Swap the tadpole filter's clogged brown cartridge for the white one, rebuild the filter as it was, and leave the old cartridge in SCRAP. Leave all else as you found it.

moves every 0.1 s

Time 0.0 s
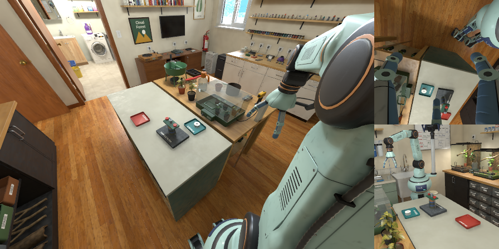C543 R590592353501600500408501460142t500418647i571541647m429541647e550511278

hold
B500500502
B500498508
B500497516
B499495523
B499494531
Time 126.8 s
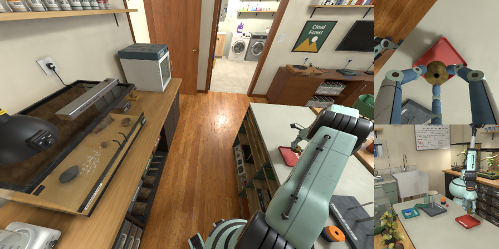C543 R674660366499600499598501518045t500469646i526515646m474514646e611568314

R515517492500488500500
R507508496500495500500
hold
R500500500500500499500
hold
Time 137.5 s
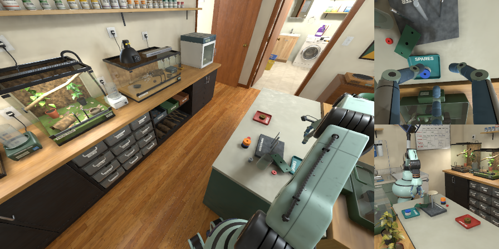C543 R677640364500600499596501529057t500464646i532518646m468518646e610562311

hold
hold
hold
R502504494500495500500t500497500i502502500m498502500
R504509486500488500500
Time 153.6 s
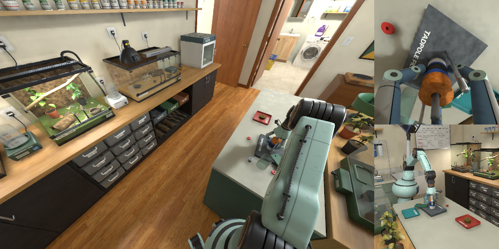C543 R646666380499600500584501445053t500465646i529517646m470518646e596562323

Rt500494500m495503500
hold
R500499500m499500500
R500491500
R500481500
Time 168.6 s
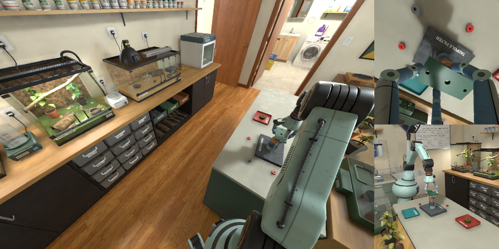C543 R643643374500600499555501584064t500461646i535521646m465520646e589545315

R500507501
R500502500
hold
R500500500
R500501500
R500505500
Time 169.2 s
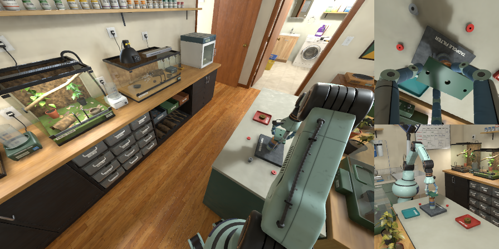C543 R643645374500600499555501584064t500461646i535521646m465520646e590546316

R500508500
R500510500
R500509500
R500505500
hold
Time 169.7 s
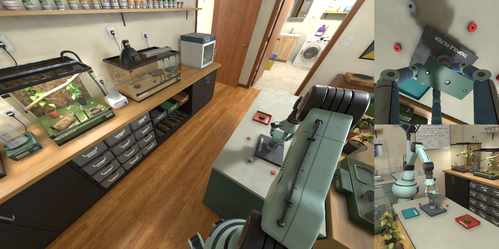C543 R643649375500600499555501584064t500461646i535521646m465520646e591547317

R500500500
hold
Rm510497498
R501500499
R501501499
R500504500
R500506500
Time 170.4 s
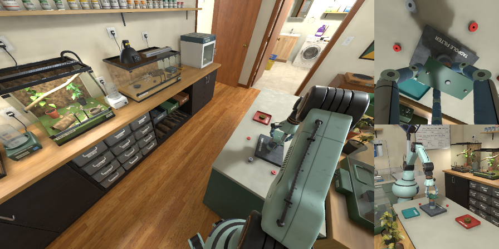C543 R643650374500600499555501584064t500461646i536521646m465520646e591548317

R500507500
R500507500
R500505500
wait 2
Rt500503499i495498499m505498499
Rt500499500i499500500m500500501
Rt500498500i502501500m498501500
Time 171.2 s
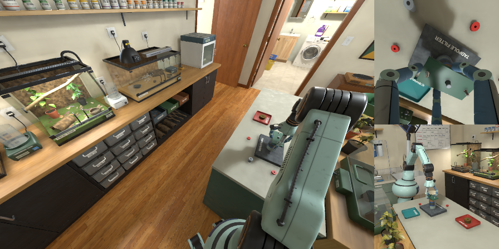C543 R643652374500600499555501584067t500460646i536521646m464521646e591549318

Rt500496500i503502500m497502500
Rt500491500i507504500m493504500
hold
Rt500495500i503502500m496502500
hold
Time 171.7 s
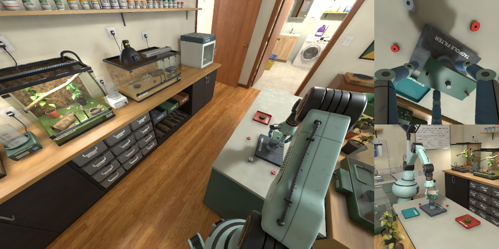C543 R643652374500600499555501584082t500451646i543525646m458524647e591549318

R500496500
R500488500
R500479499
R499472498500499500500
R497474490500497500500t500512500i490494500m510494500
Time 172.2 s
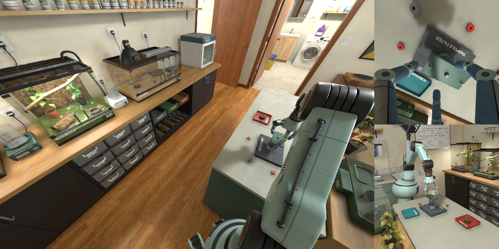C543 R643643373500600499554501584081t500452646i542525646m458524646e590545315

R493483478500494500500
R490494466500490500500t500512500i490494500m510494500
R488505457500486500500t500512500i490494500m510494500
R487516454500484500500t500512500i490494500m510494500
R487525455499483500500t500501500i498499500m501499500
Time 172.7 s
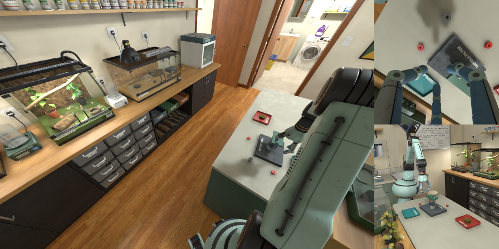C543 R636644353501600500533500595044t500472647i527515647m473515647e584532305

R489532460499483500500t500504499i494496498m506496498
R490538466500484500500t500503500i496498500m504498500
R492543474500487500500t500504499i496498499m504498499
R495546483499490500500t500505498i494496498m506497498
R498541491499494500500t500500501i499499501m501499501
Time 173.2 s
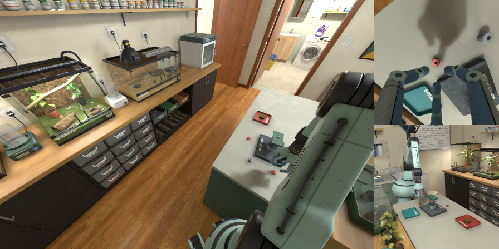C543 R632667338501600499508501600033t500476645i521512645m479512645e587535305

R499531497t500501500i498499500m502499500
R500518499t500504499i495497498m505497498
R500507500t500499501i501501501m499501501
Rt500498501
hold
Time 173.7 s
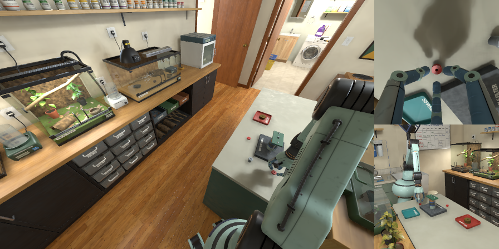C543 R632674338501600499507501600034t500475646i521512646m479512646e591540309

hold
R500508499
R500515499t500505500i495497500m505497500
R500516500500502500500
R500514500500503500500t500505500i495497500m505497500
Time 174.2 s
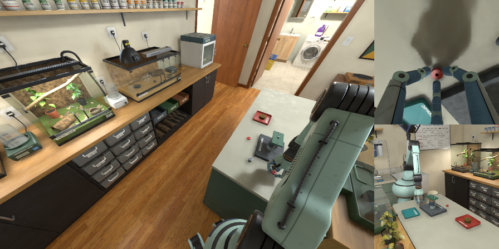C543 R632679338501600499509501600027t500479647i518511647m482511647e593543310

R500508500500501500500t500505500i495497500m505497500
R500503500500498500500t500505500i495497500m505497500
Rt500501500i498499499m502499499
Rt500506497i491495495m509495495
Rt500512494i483490490m517490490
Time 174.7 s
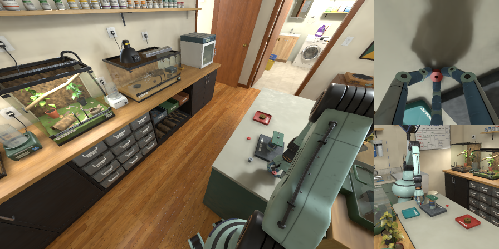C543 R632681338501600499508501600021t500481647i516509647m484509647e594544311

Rt500516491i479488487m521488487
R500498500
R500488500t500515492i480489488m519489488
R500477500500499500500t500514493m519488488
R501464503500497500500
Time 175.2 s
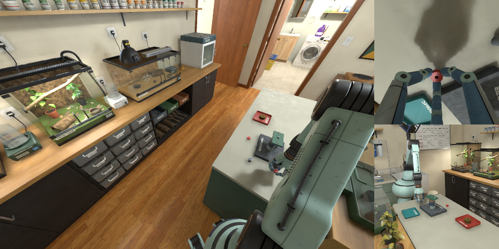C543 R632674338501600499507501600019t500482646i516509646m485509646e592541309

R502456508500494500500
R504453518500489500500
R506454527500485500500
R508459535500482501500
R509465541500481501500
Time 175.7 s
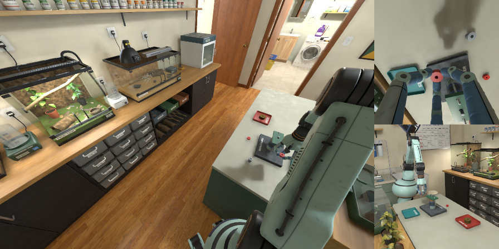C543 R635649351501600500481501598019t500482646i515509646m485509646e584532305

R510472545500482500500
R510478545500483500500
R508485537500487500500
R505492525501492500500
R502497513501496500500
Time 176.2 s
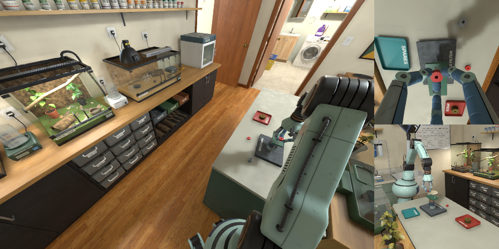C543 R639640370501600499459501591019t500482646i515509646m485509646e586539312

hold
hold
hold
R501505499500498500500
R502509499500494500500
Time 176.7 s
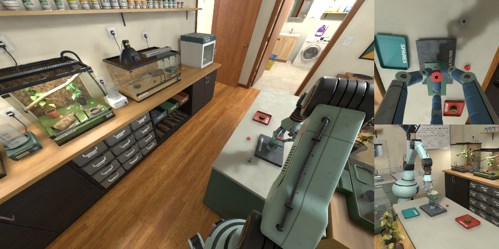C543 R640642370501600499456501590019t500482646i515509646m485509646e587540313

R502511499500490500500
R501509500500487500500
R500508500501486500500
R500507500501486500500
R500507500500489500500
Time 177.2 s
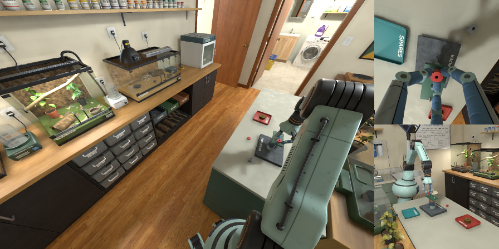C543 R640646370501600500436500577019t500482646i515509646m485509646e588542313

R500507500500493500500i479490487m518487488
R500505500
R501502499500499499500
hold
hold
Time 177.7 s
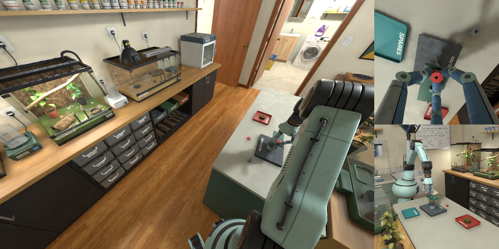C543 R640648370501600500432501573019t500482646i515509646m485509646e588542314

R501502500500523500500
R501502500499545500500
R501502500499553501500
R501502500500554500500
R501502499500555500500
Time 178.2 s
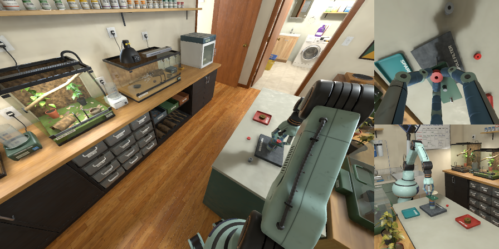C543 R640648370501600499508500600019t500482646i515509646m485509646e588543314

R501502499500555500500
R501502499500555500500
R501502499499555500500
R501502499499554500500
R501502499500554500500
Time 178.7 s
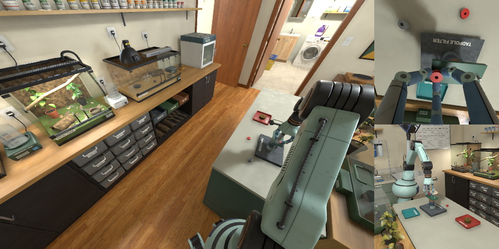C543 R640648370500600499589500546019t500482646i515509646m485508646e588543314

R501502499500554500500i480489488m518489489
R501502499500554500500
R501502499500554500500
R500502499500555500500
R500502499499555500500
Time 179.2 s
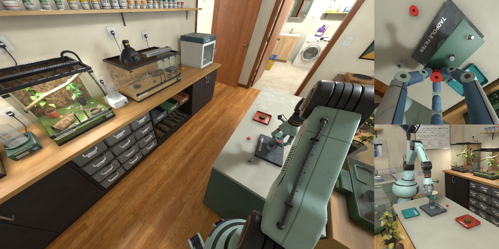C543 R640648370499600500586501449019t500482646i516508646m485509646e589543314

R500502499499555500500
R500502499500554500500
R500502499500554500500
R500502500499555500500
R500502500499555500500i480491489
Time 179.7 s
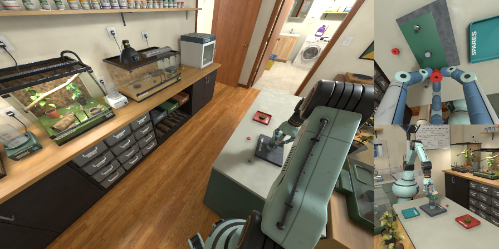C543 R640648370500600500502500400019t500482646i515508646m485509646e589543314

R500502500500555500500
R500502500500550500500t500511495i485493492m514491492
R501502500500534500500t500504499i495497498m505497498
R501502500500512500500t500499500i501500500m499500500
R500501500500482500500t500497500i503501500m498501500
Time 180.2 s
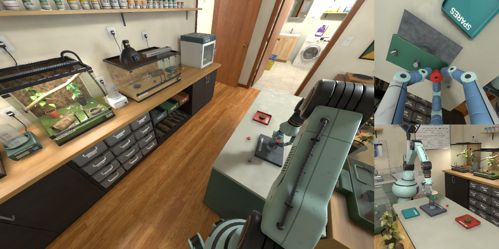C543 R640648370500600501450501413022t500480646i516509646m483510646e588542314

R500501500500457500500t500495500i504502500m497502500
R501501500500446500500
R500499500500445500500t500498500
R500498500500445500500i502501500m498501500
R500498500500444500500t500499500i502501500m498501500
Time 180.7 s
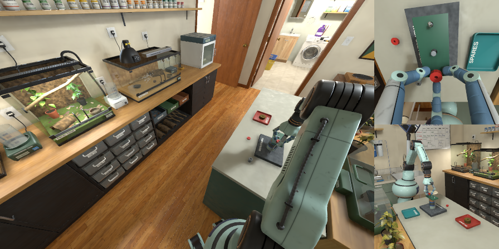C543 R640648370499600500546500411030t500476646i520511646m480512646e588543314

R500499500500445500500i502502500
R500499500500445500500
R500500500500444501500
R500500500500445501500m499500500
R501500500501445500500
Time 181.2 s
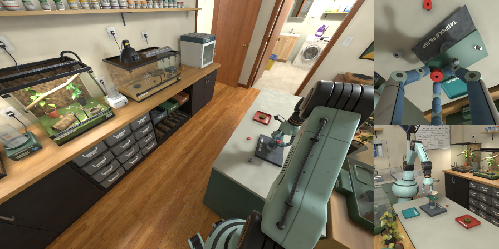C543 R640647370499600499600501495033t500475646i522513646m479512646e589543314

R500500500501444500500
R500500500500444500500
R500500500500445500500
R500500500500444500500
R500500500500445500500
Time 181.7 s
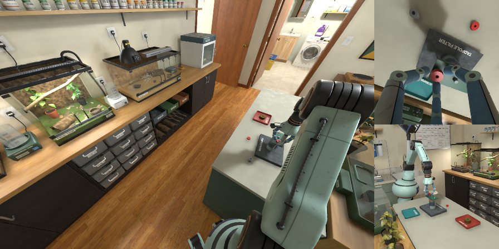C543 R640647370501600499554501584034t500475646i522513646m478512646e588543314

R500500500500444500500
R500500500500445500500
R500500500500444501500
R500500500500444501500
R500500500501445500500
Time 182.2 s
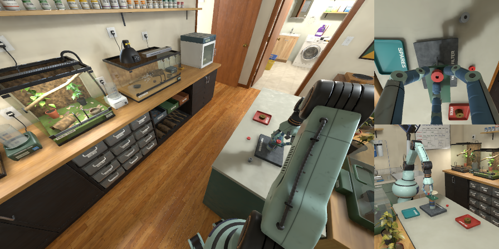C543 R640647370501600500454501589034t500475646i522513646m478512646e588543314

R500500500501445500500
R500500500500444500500
R500501500500445500500
R500500500500445500500
R500500500501444500500
